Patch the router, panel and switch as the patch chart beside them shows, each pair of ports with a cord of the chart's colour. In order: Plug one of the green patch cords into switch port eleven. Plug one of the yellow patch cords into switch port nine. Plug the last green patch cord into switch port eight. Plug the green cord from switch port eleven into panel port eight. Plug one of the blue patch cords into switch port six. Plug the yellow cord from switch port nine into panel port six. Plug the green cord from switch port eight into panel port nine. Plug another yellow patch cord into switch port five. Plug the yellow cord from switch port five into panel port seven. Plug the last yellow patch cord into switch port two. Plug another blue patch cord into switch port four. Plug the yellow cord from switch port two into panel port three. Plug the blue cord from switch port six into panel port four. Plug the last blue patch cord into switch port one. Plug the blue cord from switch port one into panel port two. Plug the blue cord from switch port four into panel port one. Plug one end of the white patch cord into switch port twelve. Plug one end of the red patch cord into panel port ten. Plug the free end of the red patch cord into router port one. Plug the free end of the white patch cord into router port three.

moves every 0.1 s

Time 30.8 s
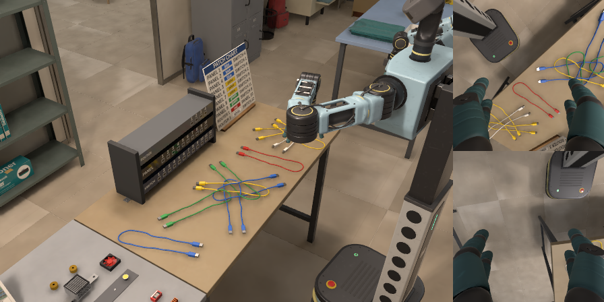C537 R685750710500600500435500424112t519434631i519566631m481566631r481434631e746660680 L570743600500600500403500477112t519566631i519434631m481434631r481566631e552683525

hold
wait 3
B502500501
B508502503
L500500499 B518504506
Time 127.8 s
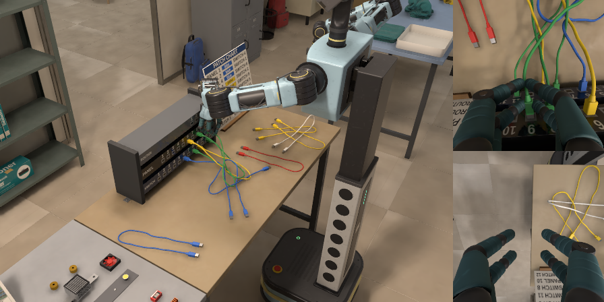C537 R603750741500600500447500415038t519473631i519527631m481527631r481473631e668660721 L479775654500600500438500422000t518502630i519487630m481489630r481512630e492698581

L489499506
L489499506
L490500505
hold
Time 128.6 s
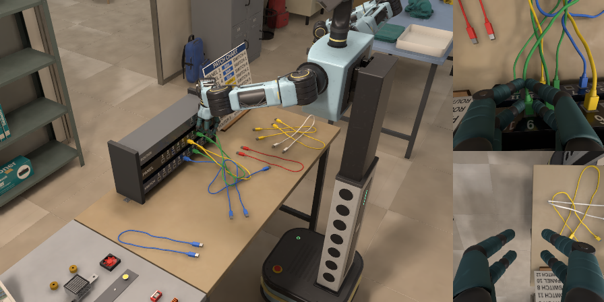C537 R603750741500600500447500415038t519473631i519527631m481527631r481473631e668660721 L478775655500600500437500422000t518502630i519487630m481489630r481512630e492697583

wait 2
L499499500t500473479i500540469m500541467r500460469
L501498499t500483487i500531480m500531479r500469480
L507488500t500506498i500507496m500507496r500493496
R499501498500499500500 L517478501t500522501i500488501m500487501r500512501
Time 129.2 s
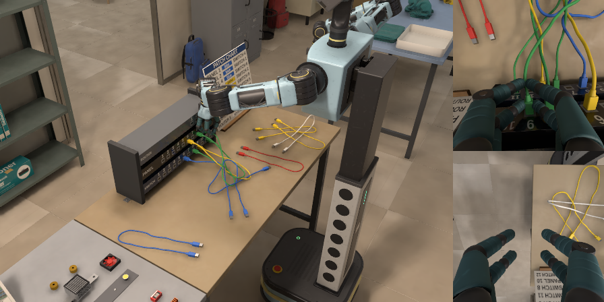C537 R603750741500600500447500415038t519473631i519527631m481527631r481473631e668660721 L478775655500600500437500422000t518503630i519488629m481489630r481512630e492697582

R494507491500496500500 L538475503t500525502i500484502m500483501r500515501
R487516483500489500500 L558480504500500500500t500521502i500482503m500481502r500516501
R476527475500472500500 L570496507t500509501i500490502m500490501r500509501
R467535469500455500500 L571510512t500502500r500503500e505510522
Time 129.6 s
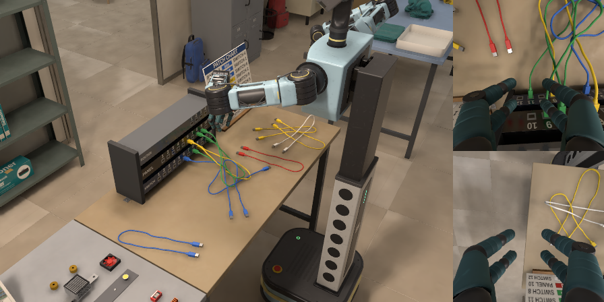C537 R599755737500600499459500409038t519473631i519527631m481527631r481473631e665664726 L494768657499600501438500422038t518528631i519474631m481473631r481528631e492695582

R461540465500443500500 L564523525499499499500t500499500i500499500e510515536
R460541464500439501500 L556530537r500499500e517520549
R460541463500438501500 L549535545500499499500e524524555
R461541463500438501500 L547537547e531525555
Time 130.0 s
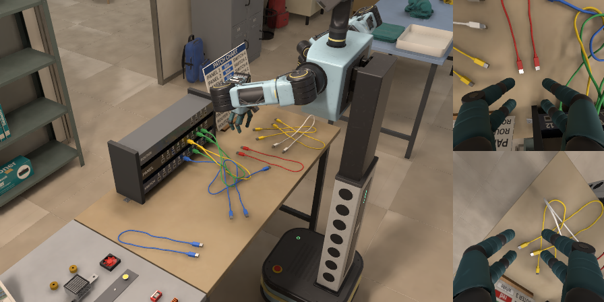C537 R585770725501600499528499404038t519473631i519527631m481527631r481473631e653682736 L514778668500600499438499421038t518527631i519473631m481473631r481527631e497701597

R462540462501439501500 L545538547501499500500e537525553
R463539463501443501500 L543537544e542524550
R468533468501458501500 L536531537
R475526476500475501500 L527523528
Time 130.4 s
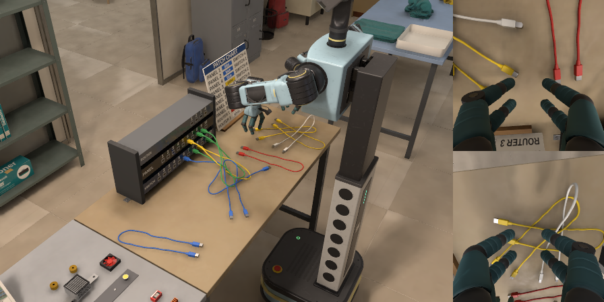C537 R572783713501600500582499443038t519473631i519527631m481527631r481473631e640703738 L529790684500600499439499421038t518527631i519473631m481473631r481527631e510709614

R485515485500489501500 L516514515
L507506506
hold
hold
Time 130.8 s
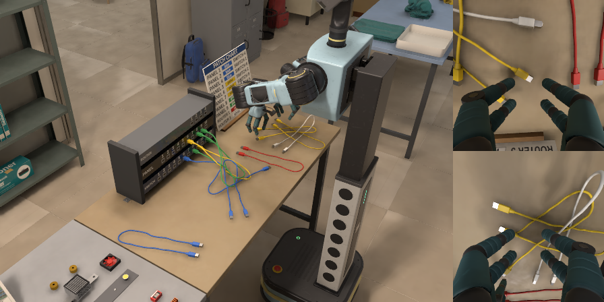C537 R568787710500600500587500451038t519473631i519527631m481527631r481473631e635708737 L533794688500600499439500421038t518527631i519473631m481473631r481527631e515712619

hold
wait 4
L500500498
hold
hold
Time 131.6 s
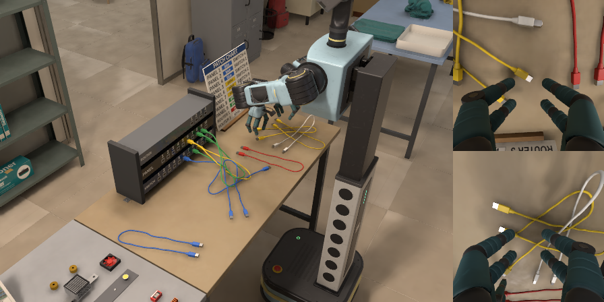C537 R568787710500600500587500451038t519473631i519527631m481527631r481473631e636708737 L533794688500600500439500421038t518527631i519473631m481473631r481527631e515712618

L500499498 B500500496
B500500483
B500500466
B500500450
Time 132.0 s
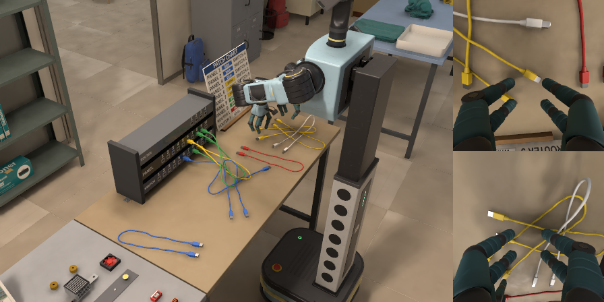C537 R573787711500600500585500447038t519473631i519527631m481527631r481473631e641708735 L536794691500600500435500424038t518527631i519473631m481473631r481527631e515712623

B500500439
B500500433
B500500433
B500500439
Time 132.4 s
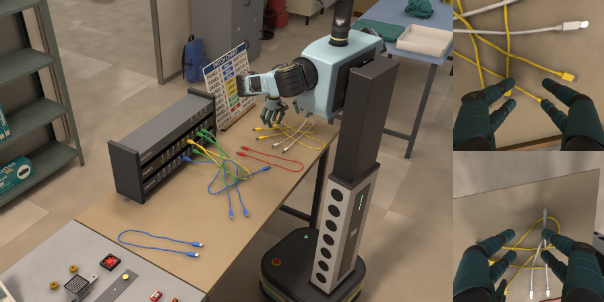C537 R594787716500600500572500430038t519473631i519527631m481527631r481473631e663708726 L554794704500600500421500439038t518527631i519473631m481473631r481527631e518712639

B500500451
B500500467
B500500485
hold
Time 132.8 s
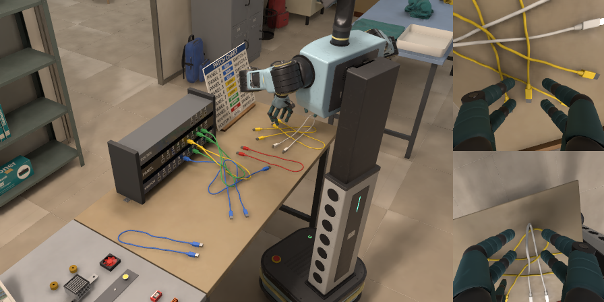C537 R602787717500600500566500425038t519473631i519527631m481527631r481473631e674708719 L561794708500600500416500446038t518527631i519473631m481473631r481527631e521712648

hold
hold
hold
hold
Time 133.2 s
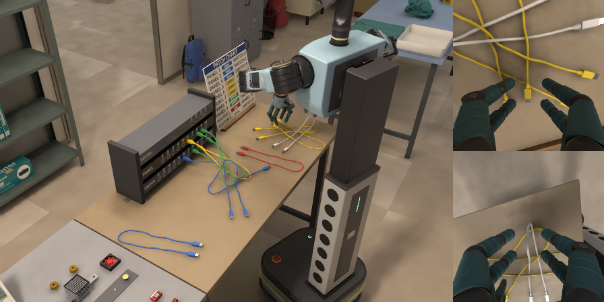C537 R602787717500600500566500425038t519473631i519527631m481527631r481473631e674708720 L561794708500600500416500445038t518527631i519473631m481473631r481527631e521712648

R499503499500501500500t500505500i500496500m500496500r500504500 L501506500500499500500t500495500i500505500m500505500r500495500
R498507499500502500500 L501513500
R498511498t500505500i500496500m500496500r500504500 L501519500t500494500i500505500m500505500r500495500
R499513498t500505500i500496500m500496500r500504500 L500520499t500496500i500505500m500505500r500495500
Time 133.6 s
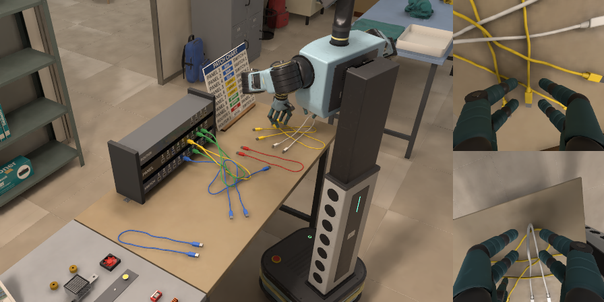C537 R601789717500600500565500424030t519477631i519523631m481523631r481477631e673709719 L561798708500600499417500445029t518522631i519477631m481477631r481523631e523714648

R499513498t500504500i500496500m500496500r500504500 L500518499t500492498i500512497m500513497r500488497
R500512499i500496500m500496500r500504500 L500516498t500498500i500503500m500503500r500498500
R500509499t500504499i500495499m500495499r500505499 L500512499
R500506499t500512496i500482494m500482494r500518494 L500508499m500496501
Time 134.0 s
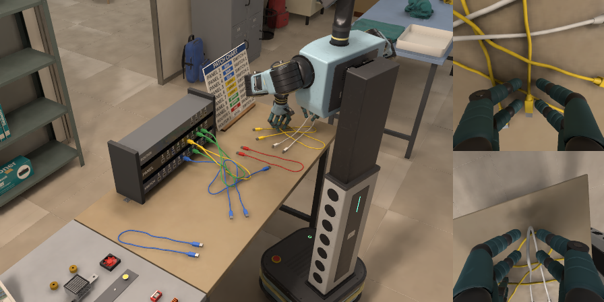C537 R601794717500600500565500424020t519483631i519518630m481518630r481482630e672711719 L562804708500600499417500445020t518518631i519482631m481482631r481518631e527716648

Rt500504499i500494499m500494499r500506499
Rt500497501i500502501m500502501r500498501 L499501499
R500500499i500508503m500508503r500492503
Li500499500
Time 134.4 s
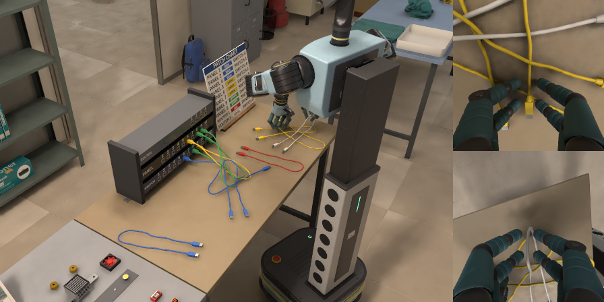C537 R601795717500600500565500424017t519483631i519516630m481516630r481484630e672712719 L561805708500600500417500445021t518519631i519481631m481481631r481518631e527717648

hold
Rt500504500i500496500m500496500r500504500 Lt500495500i500504500m500505500r500497501
Ri500496500m500496500r500504500
Rt500505500i500496500m500496500r500504500 Lt500495500m500505500r500496501
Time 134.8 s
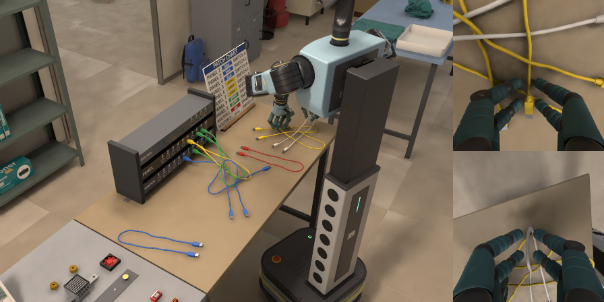C537 R601795716500600500565500424013t519485631i519514631m481514631r481486631e672712719 L561804708500600500417500445015t518515631i519484631m481484631r481518631e527717648

Rt500505500i500496500m500496500r500504500 Lt500494500i500505500m500505500r500495500
Rt500505500i500496500m500496500r500504500 L500501499t500495500i500505500m500505500r500494500
Rt500505500i500496500m500496500r500504500 Lt500494500m500505500
Rt500505500i500496500m500496500r500504500 Lt500494500i500505500m500505500r500499499
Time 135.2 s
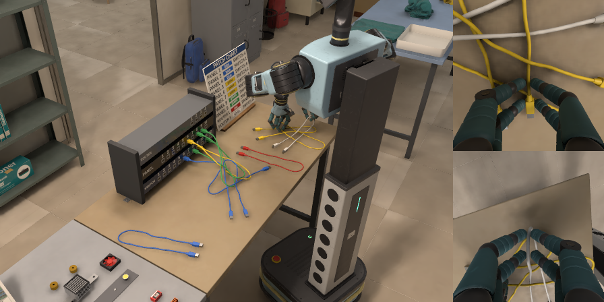C537 R601795716500600500565500424004t519490631i519511631m481511631r481489631e672712719 L561804708499600500417499444005t518510631i519488631m481488631r481517632e527717648

Rt500505500i500496500m500496500r500504500 Lt500494500i500505500m500501500r500499499
Rt500505500i500495500m500496500r500504500 Lt500494499
Rt500506500m500496500r500504500 Lt500493499i500506499m500499499
Rt500507499i500494499m500496500r500504500 Lt500497499i500507499r500499500
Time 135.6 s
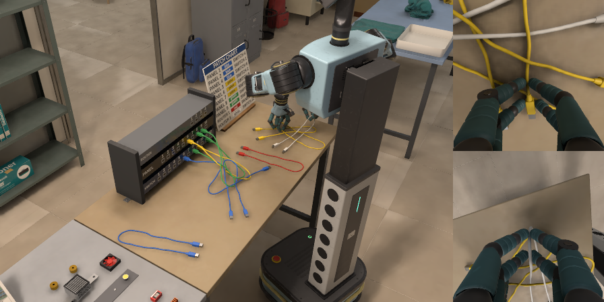C537 R601795717500600500565500424000t519494632i519510632m481507631r481493631e672712719 L561805708500600500417499444002t518507633i519489632m481488631r481518631e527717648

Rt500505499i500495499m500495500r500505500 Lt500486492i500520490m500519491r500482492
Rt500502499i500497499m500494500r500506500 Lt501474483i500536476m500536478r500465480
Rt500515492i500478489m500482490r500518490 Lt501466474i500545460m500544464r500455466
Rt500527483i500462474m500466475r500534475 Li500544462r500456468
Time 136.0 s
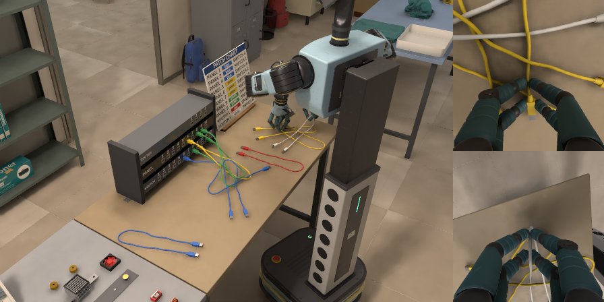C537 R601795717500600500565500424000t519495632i519510632m481505632r481495632e672712719 L561805708500600500417499445001t518507632i519490632m481492630r481516630e527717648

Rt500535474i500453459m500457459r500543459 Lm500541466
Rm500458461r500542461 Li500544462
Ri500455460
Rt499532476
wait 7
L500499499
L498493502
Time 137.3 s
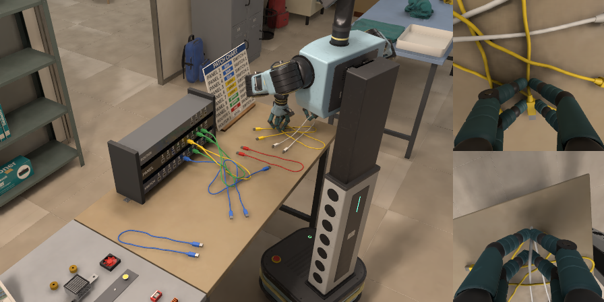C537 R601795717500600500565500424000t519497631i519508632m481505631r481496631e672712719 L561805708500600500417500445000t518507632i519491632m481492630r481515630e527717648

L496486505
L496486504
Lm500541465
hold
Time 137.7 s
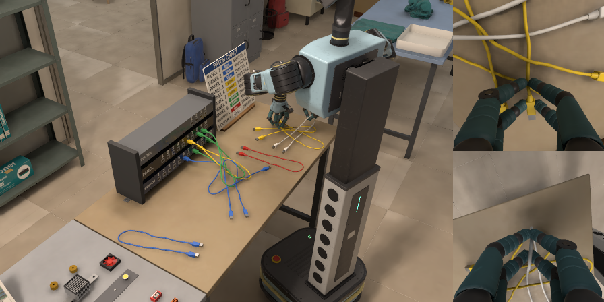C537 R601795717500600500565500424000t519497631i519508632m481505631r481496631e672712719 L560801710500600500417500445000t518507632i519491632m481492630r481515630e526715648

hold
hold
L492490494
L483480488500499500500
L473471477500496500500e454484485
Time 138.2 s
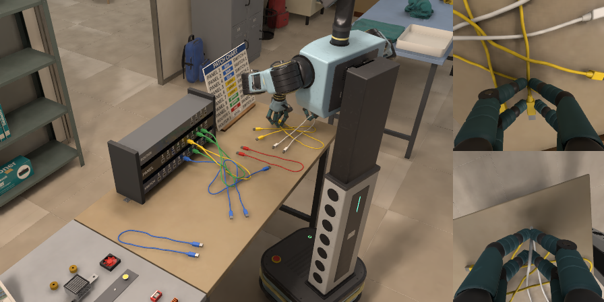C537 R601795717500600500565500424000t519497631i519508632m481505631r481496631e672712719 L558798709500600500417500445000t518507632i519491632m481492630r481515630e522714647

L467468467500492500500e447482478
L464469459500487500500e445482470
L464472454500484500500e449484464
L464474453499482500500
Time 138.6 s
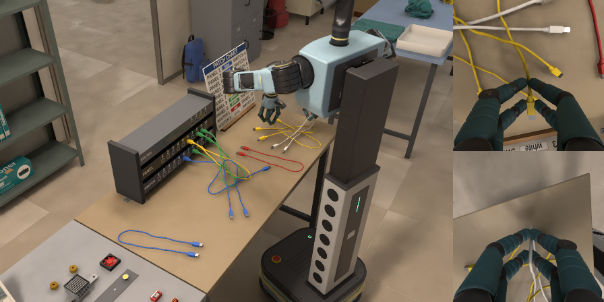C537 R601795717500600500565500424000t519497631i519508632m481505631r481496631e672712719 L546788696500600501425501434000t518507632i519491632m481492630r481515630e503708638

L463476452499481500500t501466475
L462478453499481500500
L460479453499481500500
L459481454499482500500
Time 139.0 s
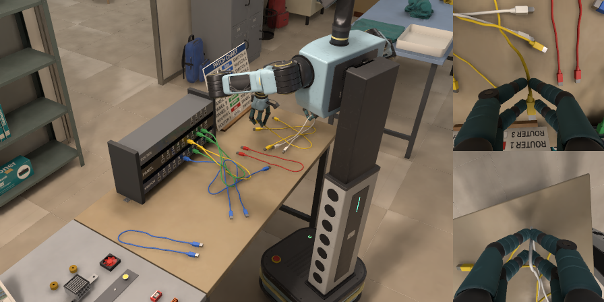C537 R601795717500600500565500424000t519497631i519508632m481505631r481496631e672711719 L535781683500600501439501421000t518507632i519491632m481492630r481515630e489703621

L458482454499482500500
L458483454499484500500e479481444
L458483456499488500500
L464486461499493500500
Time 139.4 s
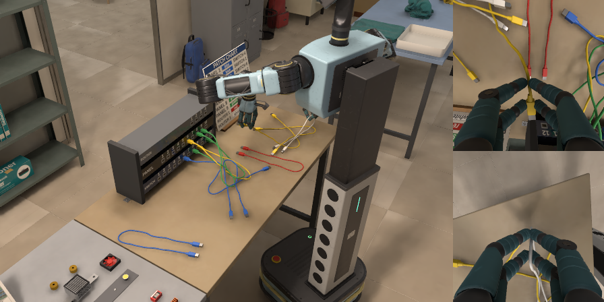C537 R601795716500600500565500424000t519497631i519508632m481505631r481496631e672711719 L519774665500600501457501410000t518507632i519491632m481492630r481515630e481697601

L472489469
L483493481
L492496491499499500500
hold
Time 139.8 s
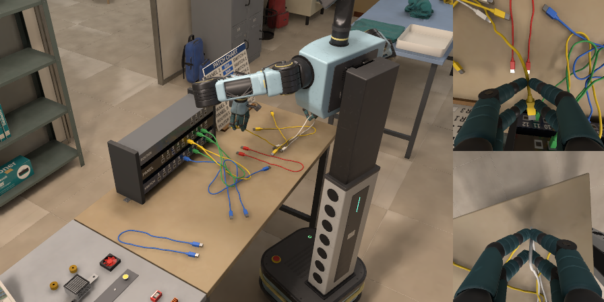C537 R601795716500600500565500424000t519497631i519508632m481505631r481496631e672711719 L511771657500600500460500408000t518507632i519491632m481492630r481515630e480694591

hold
hold
hold
hold
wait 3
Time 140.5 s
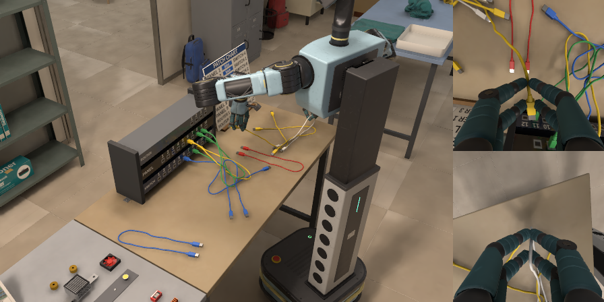C537 R601795716500600500565500424000t519497631i519508632m481505631r481496631e672711719 L511771657500600500460500408000t518507632i519491632m481492630r481515630e480694591

L492500488500501500500
L482501475500502500500
L469501458500505500500
L461501446500508500500
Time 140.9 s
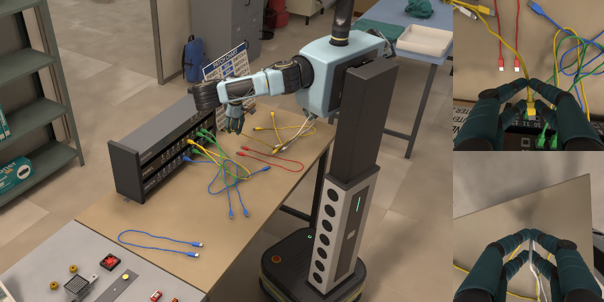C537 R601795717500600500565500424000t519497631i519508632m481505631r481496631e672711719 L504771648500600500457500410000t518507632i519491632m481492630r481515630e481692582

L455501439500510500500
L453502436500510500500
L452503436500510500500
L452505438499511500500
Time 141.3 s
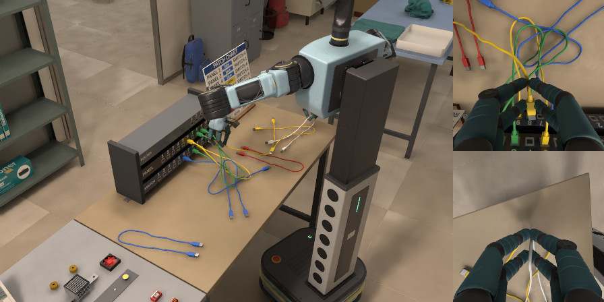C537 R601795716500600500565500424000t519497631i519508632m481505631r481496631e672711719 L488772627501600501446501416000t518507632i519491632m481492630r481515630e488686559

L452513445499510501500
L452524456499509501500
L451536479499506501500
L451543500
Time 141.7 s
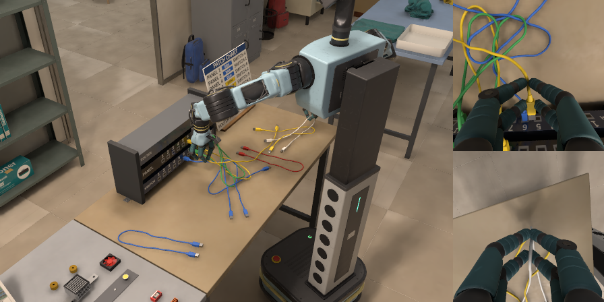C537 R601795716500600500565500424000t519497631i519508632m481505631r481496631e672712719 L471781613501600500438501421000t518507632i519491632m481492630r481515630e493683552

R500500500 L459542513500502501500
L471534514
L485520509
L495509504
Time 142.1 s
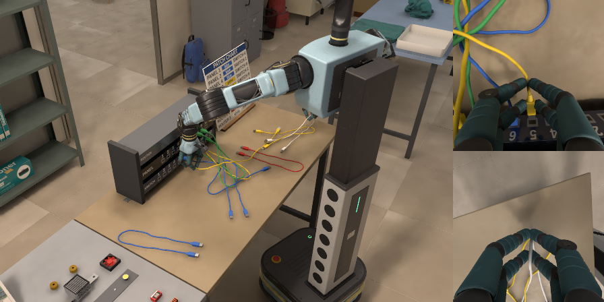C537 R601795717500600500565500424000t519497631i519508632m481505631r481496631e672712719 L460792617501600500438500422000t518507632i519491632m481492630r481515630e487689562

hold
hold
hold
hold
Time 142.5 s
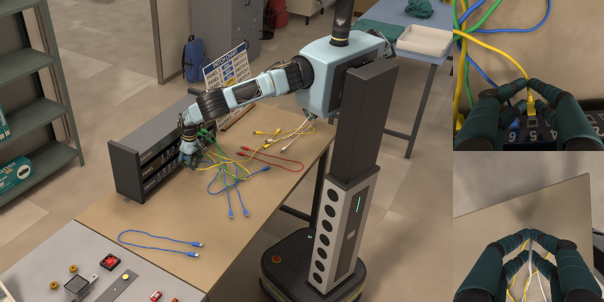C537 R601795716500600500565500424000t519497631i519508632m481505631r481496631e672712719 L461793617500600500438500422000t518507632i519491632m481492630r481515630e486690563

hold
L501499501
L502499501
hold
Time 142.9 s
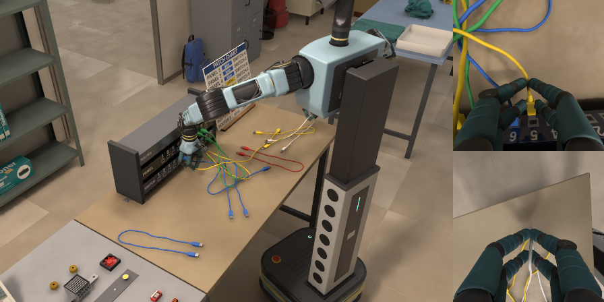C537 R601795716500600500565500424000t519497631i519508632m481505631r481496631e672712719 L461793618500600500438500422000t518507632i519491632m481492630r481515630e486690563

hold
L501499500
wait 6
L499500499
L498501499
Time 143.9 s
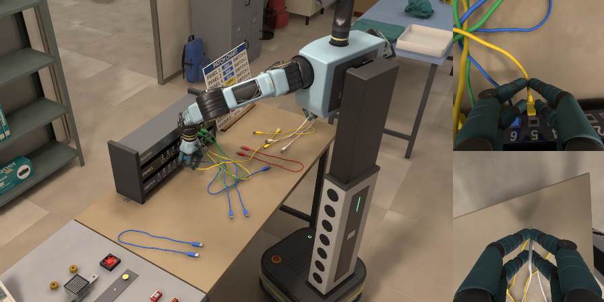C537 R601795716500600500565500424000t519497631i519508632m481505631r481496631e672712719 L461793618500600500438500422000t518507632i519491632m481492630r481515630e486690563

L497501500
L497500501e496498507
L496499503e497498506
L494498504
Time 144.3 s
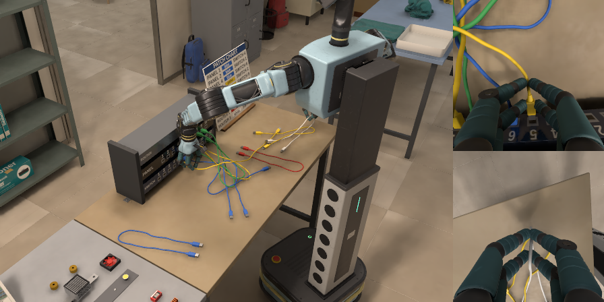C537 R601795716500600500565500424000t519497631i519508632m481505631r481496631e672712719 L459793618500600500437500422000t518507632i519491632m481492630r481515630e486690565

L493498504
L491498506
L490498507
L490498507
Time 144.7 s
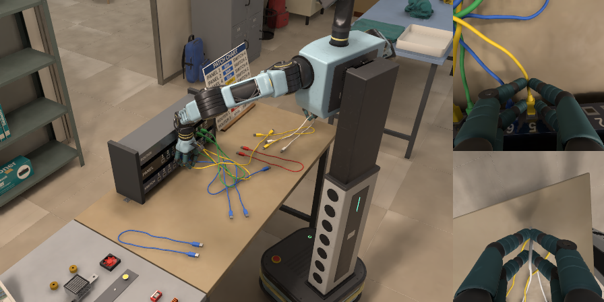C537 R601795716500600500565500424000t519497631i519508632m481505631r481496631e672712719 L456793620500600500437500422000t518507632i519490632m481492630r481515630e485690567

L493498505
L496499502
L499498501
L501498499
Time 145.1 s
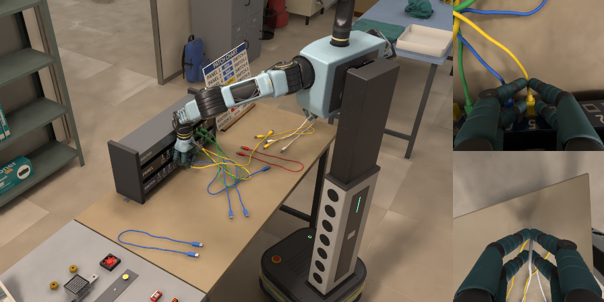C537 R601795716500600500565500424000t519497631i519508632m481505631r481496631e672712719 L455793621501600500437500422000t518507632i519490632m481492630r481515630e484691568

hold
hold
hold
hold
L501499500t501470479i500540467m500537470r500460472
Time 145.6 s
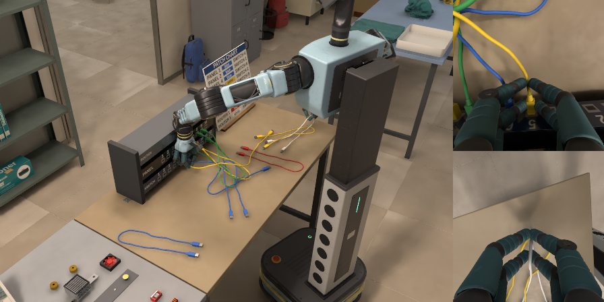C537 R601795716500600500565500424000t519497631i519508632m481505631r481496631e672712719 L455793621500600500437500422000t518507632i519490632m481492630r481515630e484691567

L502497499t501488491i500521486m500519488r500478488
L507487497t501511498i500494498m500492499r500502499
L514475494t501519500i500482500m500481501r500512501
L528461488t500521500i500479501m500479501r500513501
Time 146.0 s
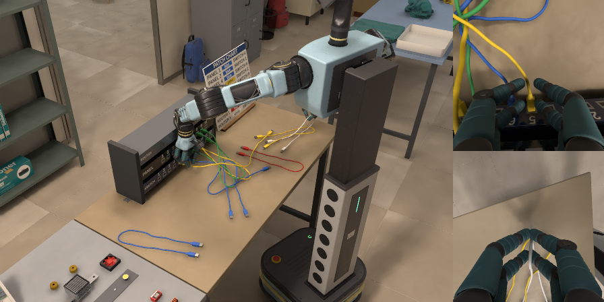C537 R600795717500600500565500424000t519497631i519508632m481505631r481496631e672712719 L457788620500600500437500422020t519519631i519483630m481483630r481520630e485689565

L541454483t500514501i500484501m500484501
L551455483500502500500t500505500i500493500m500493500r500505500
L556462490500505499500i500499500m500499500r500501500
L557477510499513499500t500499500
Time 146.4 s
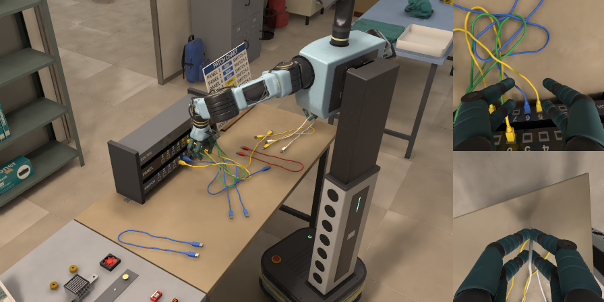C537 R601795716500600500565500424000t519497631i519508632m481505631r481496631e672712719 L474774615499600501435500424039t519528631i519473631m481472631r481528631e493683551

L556491532499521499500
L554502549499528499500
L552506555500531499500
L551506556500532499500e473517558
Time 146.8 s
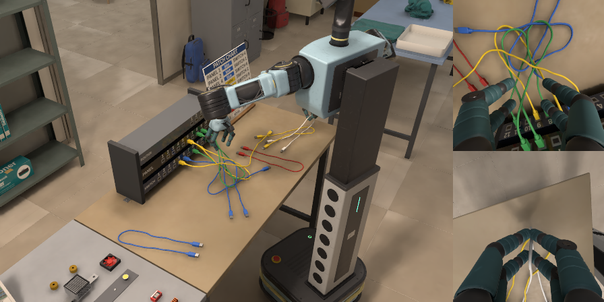C537 R601795717500600500565500424000t519497631i519508632m481505631r481496631e672712719 L492774631500600500414499449038t519528631i519473631m481473631r481527631e488686559

L551506556500532499500
L551506556500532500500
L551508555500532500500
L550511555501532500500
